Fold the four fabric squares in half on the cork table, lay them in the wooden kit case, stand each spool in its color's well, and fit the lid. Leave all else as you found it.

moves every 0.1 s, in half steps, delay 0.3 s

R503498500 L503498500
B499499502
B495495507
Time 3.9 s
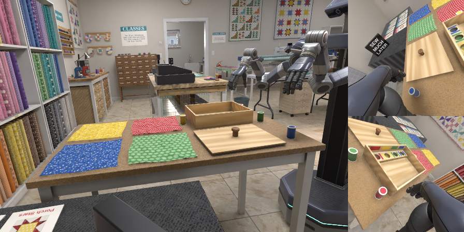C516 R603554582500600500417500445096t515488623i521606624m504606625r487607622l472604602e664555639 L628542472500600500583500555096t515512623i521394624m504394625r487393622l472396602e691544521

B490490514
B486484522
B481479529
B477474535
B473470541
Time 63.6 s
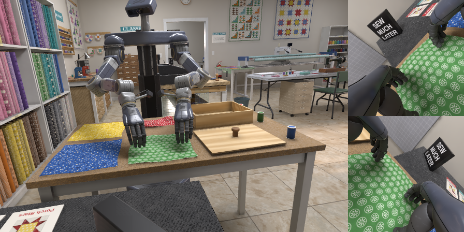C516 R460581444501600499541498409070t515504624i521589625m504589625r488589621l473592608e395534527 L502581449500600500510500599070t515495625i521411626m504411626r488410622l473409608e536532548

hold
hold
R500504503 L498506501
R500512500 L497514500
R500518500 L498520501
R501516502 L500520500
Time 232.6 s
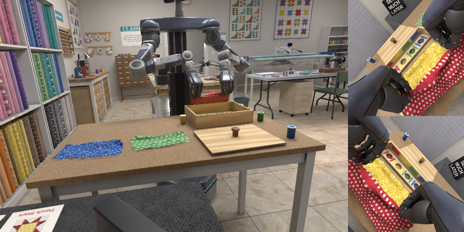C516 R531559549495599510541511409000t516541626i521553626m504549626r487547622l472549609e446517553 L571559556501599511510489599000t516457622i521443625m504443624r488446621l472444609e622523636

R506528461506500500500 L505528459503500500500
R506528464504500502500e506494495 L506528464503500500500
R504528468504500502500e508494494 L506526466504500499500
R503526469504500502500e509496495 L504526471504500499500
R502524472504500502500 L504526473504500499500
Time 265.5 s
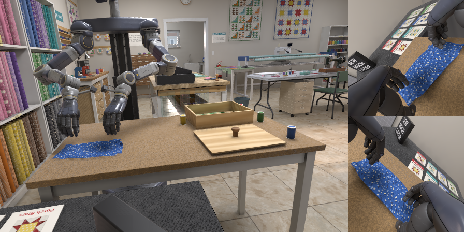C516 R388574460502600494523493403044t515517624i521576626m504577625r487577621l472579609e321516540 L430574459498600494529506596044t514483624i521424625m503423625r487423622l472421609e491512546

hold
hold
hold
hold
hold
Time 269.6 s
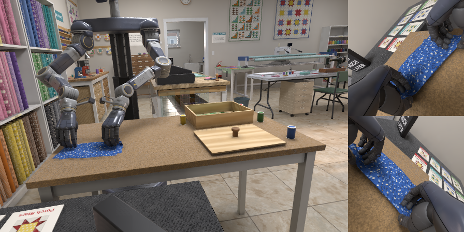C516 R385587457501600495523495403017t515531624i521563625m504564625r487563621l472566609e324519540 L427587456498600494529507596014t516465623i521437624m504434625r487437622l473435609e482514544

Rt500498500i500501500m500499500r500503500l500503500 Lt500498500
Rt500497501i500501500 Li500502500m500502500r500502500l500502500
Rt500498501 Lt500498500m500502500r500502500l500502500
Lt500499500
Lt500501500r500502500l500502500
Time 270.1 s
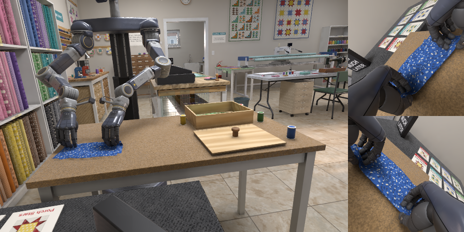C516 R386587457501600495523495403014t515533624i521561625m504563625r487559621l473561609e324519540 L427587456498600494528507596008t516462623i521440624m504437625r487440622l472438609e482514544

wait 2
L498498501t500498500i500502500m500501500
L500498500t500495499m500502499
L500498500i500502499
L500498500t500496499i500502499m500502499r500501500l500501500
hold
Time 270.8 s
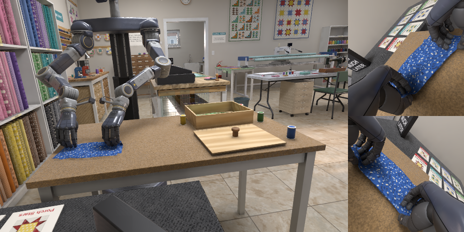C516 R386587457501600495523495403015t515532624i521562625m504563625r487563621l472564609e324519540 L427587456498600494528507596007t516462623i521441624m504439625r487443622l472441609e482514544

Lm500501500
L500498503r500501500
hold
Li499502500m500501500
Ll500501500
hold
Lt500497499i500503499m500501500r500501500
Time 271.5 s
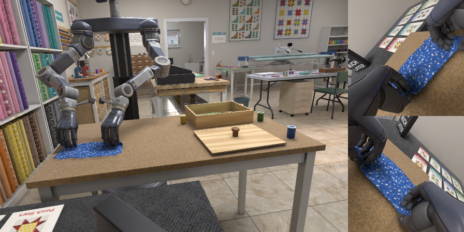C516 R386587457501600495523495403016t515532624i521562625m504563625r487563621l472564609e324519540 L427587455498600494528507596000t516457622i521443624m504441624r487445622l472442609e481514543

hold
L501490502
L501478502
L501470502
L501468502
L500468500
L500470503
L500480503
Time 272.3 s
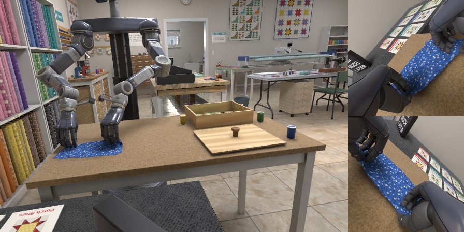C516 R386587457501600495523495403016t515532624i521562625m504563625r487563621l472564609e324519540 L427583455498600494528507596000t516458622i521443624m504441625r487446622l472443609e483513543

hold
hold
R500500506
R499500508
R499498511
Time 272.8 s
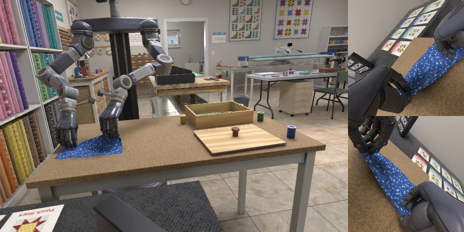C516 R386587457501600495523495403016t515532625i521562625m504563625r487563621l472564609e324519540 L427578455498600494528507596000t516458622i521443624m504441625r487446622l472443609e484511543

R499498511
R499498508
R499500508e499494496
Re499494496
hold
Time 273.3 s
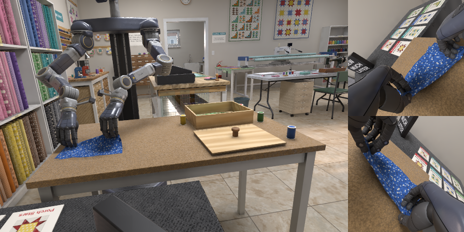C516 R385587459501600495523495403015t515532624i521562625m504563625r487563621l472564609e323520541 L427578455498600494528507596000t516458622i521443624m504441625r487446622l472443609e484511543

hold
R500492503t500493500i500505500m500504500r500505500l500505500 L501494502
R501486502i500504500r500504500 L501490502
R502482499t500491500i500507500m500507500r500507500l500507500 L501486502
R502482499t500497500i500503500m500504500r500503500l500504500 L503484503e506488495
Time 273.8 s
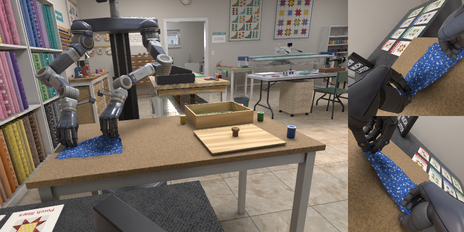C516 R385587460501600495523495403015t515532624i521562625m504563625r487563621l472564609e322519541 L427578455498600494528507596000t516458622i521443624m504441625r487446622l472443609e484511543

R505482496t500495500i500506500m500506500r500506500l500506500 L504482502
R508484494497500500500t500497500i500504500r500504500l500504500 L503482500
R508490494t500496500i500505500m500504500r500505500l500504500 L501486502
R509494495497500500500 L503488503
Rt500498500
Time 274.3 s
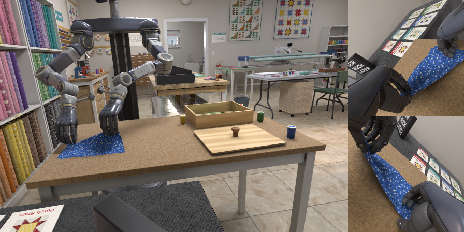C516 R386582459501600495523495403033t515523624i521571625m504571625r487571621l472574610e322518540 L427574455498600493528507596000t516458622i521443624m504441625r487446622l472443609e486509542

hold
R500498503
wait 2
R503502510499500498500
R507508518497500500500
R507512518497500500500
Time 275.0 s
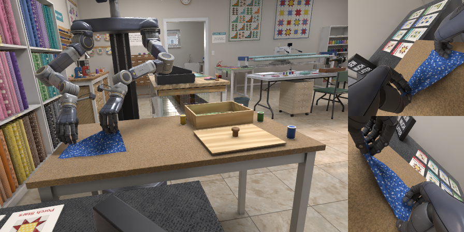C516 R387581457501600493523493403040t515519624i521575625m504574625r487575622l472576610e323518540 L427572455498600494528507596000t516458622i521443624m504441625r487446622l472443609e487509542

R505514512
R501516507
R501516504
R500510503
hold
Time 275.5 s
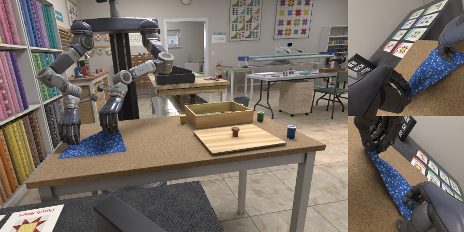C516 R388584460502600492523492403040t515519624i521575625m504574625r487575622l472576610e323520542 L427572455498600494528507596000t516458622i521443624m504441625r487446622l472443609e487509542

hold
R501500502t500503500i500499500r500494500l500495500
Rt500507499i500497500m500498500
R502500499t501508499i500496500
Rt501508499i500496500m500497500r500498500l500498500
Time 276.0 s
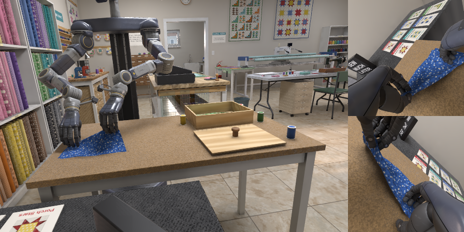C516 R388586460502600492523492403040t515519624i521575625m504574625r487575622l472576610e323521543 L427572455498600494528507596000t516458622i521443624m504441625r487446622l472443609e487509542

Rt500506499i500496499r500498500l500498500
Rt499496501i500501500m500499500r500503500l500502500
Rt499497501i499500500r500497500l500497500
R501496502t500496501i500500501m500499500r500501500l500501500
R500498500t500499500i500501500m500499500r500496500l500497500
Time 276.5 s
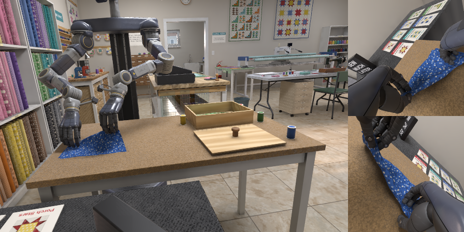C516 R388587460502600492523492403026t516529623i521569625m504571625r487568622l472571610e324521542 L427572454498600494528507596000t516458622i521443624m504441625r487446622l472443609e487509542

R502498499t500505499i500498500m500498500l500497500
Rt501509498i500496499
Rm500498500
Rt500503500i500498500r500499500
R501498502t499495502i500502501m500500501r500498500l500499500
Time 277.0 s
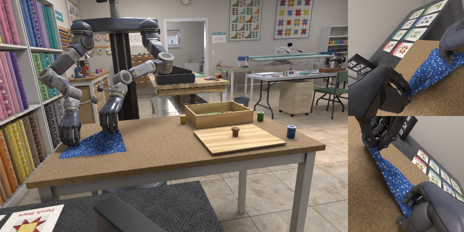C516 R388586460502600492523492403027t515528624i521569625m504569625r487566622l472568610e324521542 L427572455498600494528507596000t516458622i521443624m504441625r487446622l472443609e487509542

Rt500499501i500499500m500499500r500498500l500498500
Rt500504499i500496499m500497499r500497500l500497500
Rt500499500i500498500m500497499r500502500l500501500
R500500500t500501500m500499500r500499500l501499500
Rt500504499i500499500m500499500
R501498502t500506499i500497499r500497500
Rt500505499m500498500l500498500
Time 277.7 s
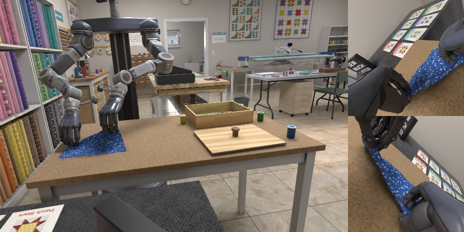C516 R388586459502600492523492403017t516533623i521565625m504566625r487563622l472565610e324521542 L427572455498600494528507596000t516458622i521443624m504441625r487446622l472443609e487509542

R501498502
Rt500502500i500499500r500499500
R502498499i500499500m500499500r500499500l500499500
Rt500502500i500498500m500499500
Rm500498500r500498500l500498500
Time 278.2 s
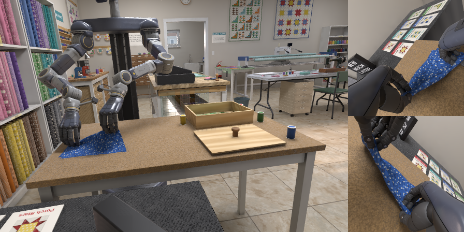C516 R388587459502600492523492403011t516537622i521563624m504564625r487561622l473563610e324521542 L427572455498600494528507596000t516458622i521443624m504441625r487446622l472443609e487509542

Rt500502500i500498500
Rr500498500
Rt500499500m500499500l500498500
Rt500498501r500498500
Rt500499500m500499500
Rt500504499i500498500m500498500
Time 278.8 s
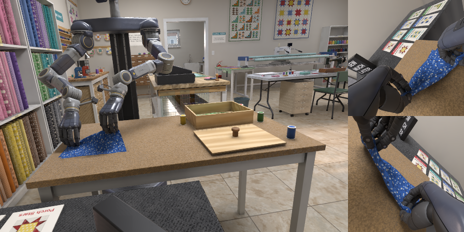C516 R388586459502600492523492403005t516540623i521560624m504562625r487559622l473561610e325521541 L427572455498600494528507596000t516458622i521443624m504441625r487446622l472443609e487509542

R501498502
Rt500504499i500498500
R500498500t500503499i500498499m500499499r500499500l500499500
Ri500497499m500499499l500498500
R501496502r500499500
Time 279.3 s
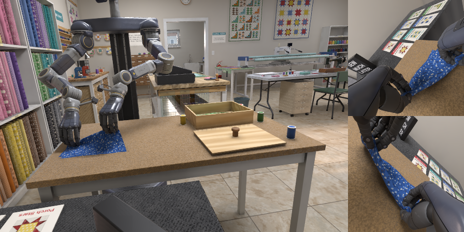C516 R388586459502600492523492403002t516542622i521559624m504560625r487557622l472559610e325521541 L427572455498600494528507596000t516458622i521443624m504441625r487446622l472443609e487509542

Rm500499500
hold
hold
R500488503e498490494 L501496504
R498478501e492484491 L501494504
R499470498500498500500 L502492506
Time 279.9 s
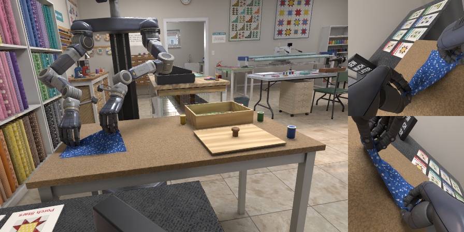C516 R388586458502600492523492403000t516543622i521558624m504559624r487556622l472557610e325521541 L427572455498600494528507596000t516458622i521443624m504441625r487446622l472443609e487509542

R499464498 L504490507500498500500
R497460497500498500500 L505490506
R497458497 L504490507498498501500
R499460498501498502500 L504490507
R499462498501496502500 L504492507500498500500
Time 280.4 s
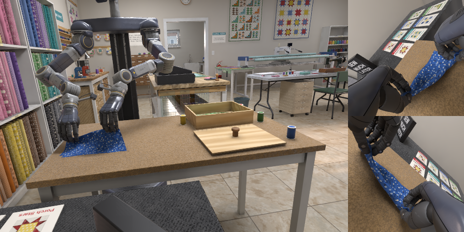C516 R388581458502600492524492403000t516543622i521558624m504558624r487556622l472557610e322518540 L427571455498600494528507596000t516458622i521443624m504441625r487446622l472443609e488508542

R500468500 L502494506
R500474500e495480488 L502494506500498500500
R500484500e499486490
hold
hold
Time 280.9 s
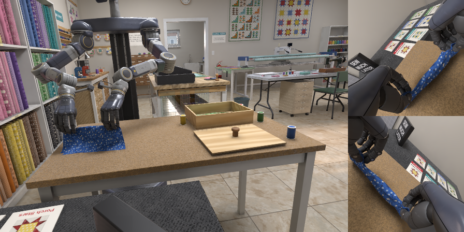C516 R387570457502600493526493404000t516543622i521557624m504558624r487556622l472557610e320513538 L428569456498600493526507596000t516458622i521443624m504441625r487446622l472443609e489509543

hold
R506480510500498500500 L506480516500498500500
R511460519502494499500 L512460529500494500500
R516446525500492500500 L517446538500492500500
R517442530501492502500 L518442545502492499500e536486511
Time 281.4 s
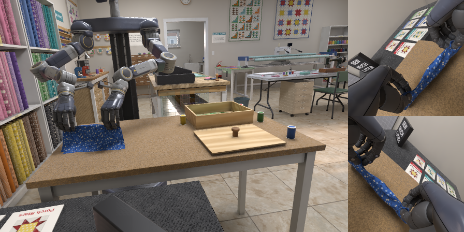C516 R387568457502600493526493404000t516543622i521557624m504558624r487556622l472557610e319511537 L428568457498600493525507596000t516458622i521443624m504441625r487446622l472443609e490508543

R520440536501492502500 L520438551502492499500e539482512
R522440542501490502500 L522440557503492500500
R524444547503490500500e491474492 L525444563503490500500
R527448553502490499500e492476494 L526450567503490500500
R529462559502492499500e496486495 L526464575503492500500
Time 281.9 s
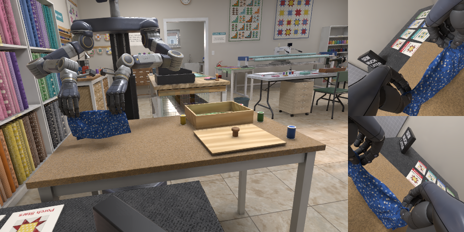C516 R391555463502600494532493406000t516543622i521557624m504558624r487556622l472557610e316507536 L432555467499600493519507598000t516458622i521443624m504441625r487446622l472443609e499506547

R530474564501492502500 L530476579504492499500
R531484571503496503500 L531484583
R533488577504498502500 L533488585504498499500e540506547
R534490581 L534492589504500499500e541504552
R533490585504500502500 L532492591504502499500e539506556
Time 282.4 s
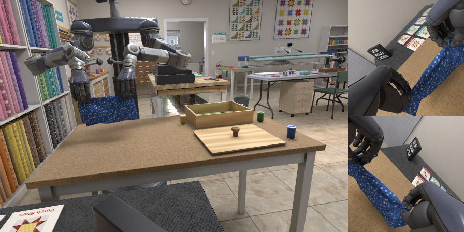C516 R399543479502600495541495409000t516543622i521557624m504558624r487556622l472557610e314502535 L440543487499600495510505599000t516458622i521444624m504442625r487446622l472443609e510506555

R534492589 L532494591504500499500e536508561
R535494591504500502500 L534494589506500500500e533506567
R532496591504500502500 L532496588506500500500e533504569
R531496589 L531498586504500499500e528500570
R530496585504500502500 L529498580504500499500
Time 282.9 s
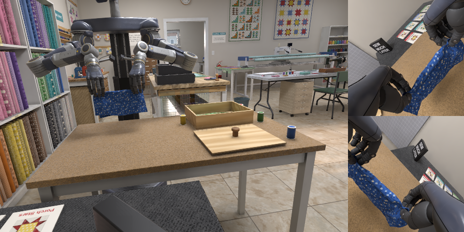C516 R409541502501600498541498409000t516543622i521557624m504558624r487556622l472557610e319505533 L450540511500600497510503599000t515457622i521444624m504442624r487446622l472443609e521509570

R526498580e554510478 L526498575504502499500
R524500572 L523498567
R519500560501500502500 L518498555503500497500
R510500536 L510500533
hold
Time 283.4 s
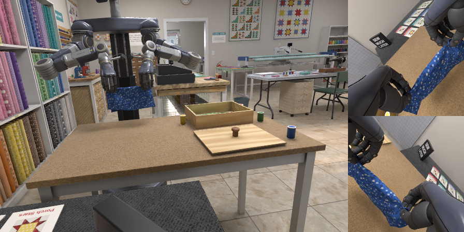C516 R416540523500600501541501409000t516543622i521557624m504558624r487556622l472557610e332508527 L457540531500600500510500599000t515457622i521444624m504442624r487446622l472443609e529509591

hold
hold
R498498501
hold
B500501500
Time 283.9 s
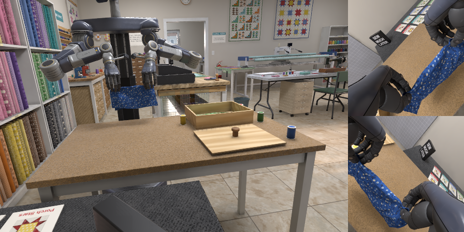C516 R419540531499600501540502409000t516543622i521557624m504558624r487556622l472557610e339510525 L460540539501600502510498599000t515457622i521444624m504442624r487446622l472443609e530508600

B499505500
B499512500
B498521500
B497530500
L508500504500500503500 B496537500
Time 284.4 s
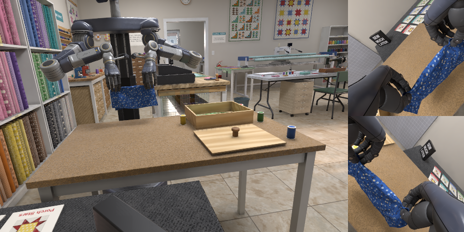C516 R420540531499600502541502409000t516543622i521557624m504558624r487556622l472557610e340510525 L461540539501600502510498599000t515457622i521444624m504442624r487446622l472443609e531508600

B496543500
B495549499
B495555499
B494559500
B494562500
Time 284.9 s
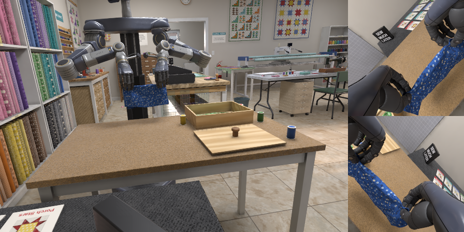C516 R439540537499600501541502409000t516543622i521557624m504558624r487556622l472557610e357510530 L480540544500600502510498599000t515457622i521444624m504442624r487446622l472443609e548508605

B493564500
B493565500
B493565500
B494564499
B494562499
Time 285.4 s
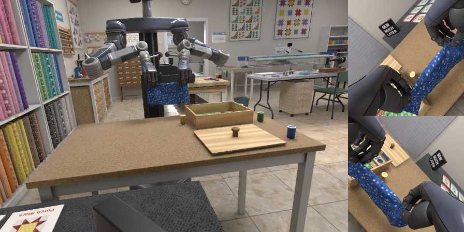C516 R471540545499600502540502409000t516543622i521557624m504558624r487556622l472557610e388510538 L512540553500600502510498599000t515457622i521444624m504442624r487446622l472443609e579508613

B494558500
B495554500
L494498502 B495549500
B496543500
B496536500
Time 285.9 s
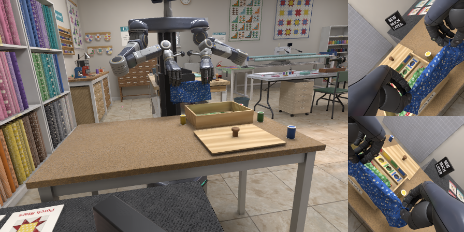C516 R504540554499600501540502408000t516543622i521557624m504558624r487556622l472557610e421510548 L545540561500600502510498599000t515457622i521444624m504442624r487446622l472443609e613508622

B497529500
B498521500
B499512500
hold
hold
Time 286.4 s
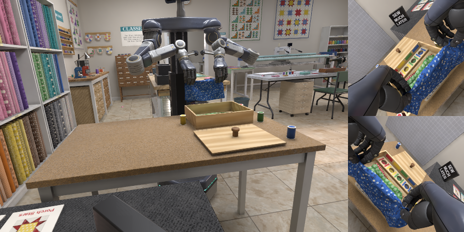C516 R523540559499600501540502408000t516543622i521557624m504558624r487556622l472557610e442510553 L564540566500600502510498599000t515457622i521444624m504442624r487446622l472443609e634508627

hold
hold
hold
hold
hold
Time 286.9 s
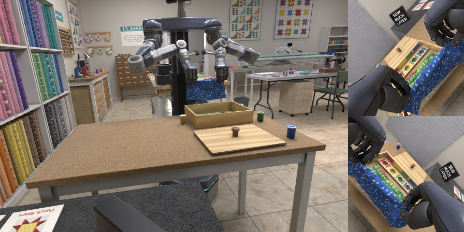C516 R525540560499600502540502408000t516543622i521557624m504558624r487556622l472557610e445510554 L566540567500600502510498599000t515457622i521444624m504442624r487446622l472443609e637508628

hold
R497502503 L497500503
R500510506 L498510504
R501520507 L501522507502500499500
R502528509503500500500 L505530509
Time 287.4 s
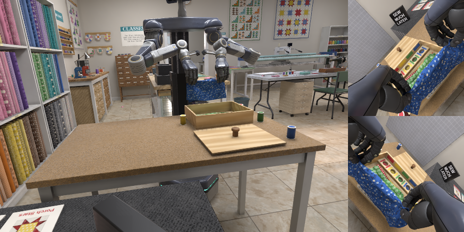C516 R526540560499600501540502408000t516543622i521557624m504558624r487556622l472557610e446510554 L567540567500600502510498599000t515457622i521444624m504442624r487446622l472443609e637508628

R502532509 L504532507503500500500
R502532506501500502500 L504532507503500500500
R502534506503500503500 L504532505
R504534505503500500500 L504532505503500500500
R503532503503500500500e494504505 L503532503504500499500
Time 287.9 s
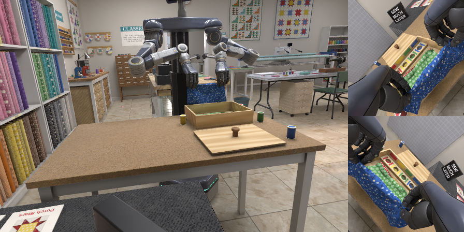C516 R526547561499600503540503409000t516543622i521557624m504558624r487556622l472557610e445513556 L567547568500600504510496599000t515457622i521444624m504442624r487446622l472443609e637509633

R501528502503498500500 L500530503
R502526499503498500500 L500526500502500499500
R501522489503500500500 L504522489504498499500
R503518476504500502500 L503518476
R505516462 L505516462503500500500
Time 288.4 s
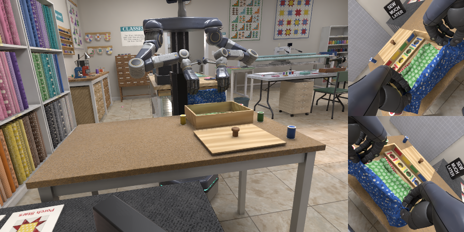C516 R527556562498600506541506409000t516543622i521557624m504558624r487556622l472557610e444515558 L568556569501600506511494599000t515457622i521444624m504442624r487446622l472443609e636510636

R507514452503500500500 L507514452
R507514449503500500500e496488493 L507514449503500500500
R507516452503500500500e501488492 L507516452504500499500
R507518455504500502500e503492495 L505518456504500499500
R505520456504500502500e506494495 L505520459504500499500
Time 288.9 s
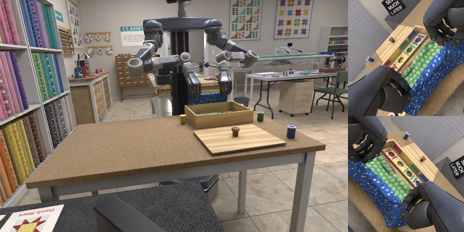C516 R529560554496600509541509409000t516543622i521557624m504558624r487556622l472557610e442515558 L570560561501600509510491599000t515457622i521444624m504442624r487446622l472443609e635512630

R505522459504500502500 L506522461504500499500
R506520461504502502500 L506520461504500499500e495498463
R506520461504502502500 L506520464504500499500e493496464
R506520464504500502500 L506520466504500499500e491498468
R504518468504500502500 L504518471504500499500e491500471
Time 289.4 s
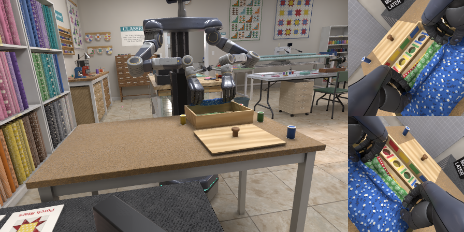C516 R531566540494599514541515410000t516543622i521557624m504558624r487556622l472557610e443512556 L572567548502599515510485598000t515457622i521444624m504442624r487446622l472443609e633513620

R504518471504500502500 L504518473504500499500e491500471
R504518473504500502500 L502516475504500499500
R504516473504500502500 L503516476503500500500
R503514476504500502500 L502514480503500500500
R503512482 L501512483503500500500
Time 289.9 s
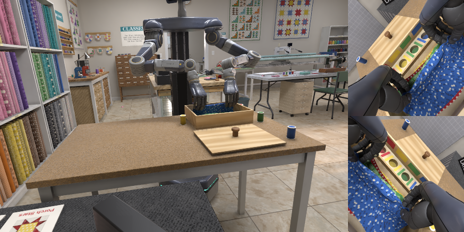C516 R532572531492598518540519410000t516543622i521557624m504558624r487556622l472557610e447512555 L573572540502598520510480597000t515457622i521444624m504442624r487446622l472443609e631512611

R501510483501500502500 L501510486503500500500
R501510486 L501510489502500499500
L500506494502500499500
R498500501500500500500 Lm500501500
hold
